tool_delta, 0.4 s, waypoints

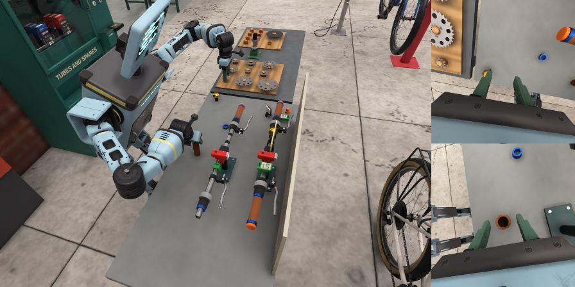R -160 881 874, 15 86 48, 95 0 -30, 56. L 13 766 1264, 0 100 -1, -29 -1 -96, 46. Base. Camera 987, -5 72 69, 100 6 0

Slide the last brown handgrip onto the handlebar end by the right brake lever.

R496500517500500500500 L500500500 B500500500
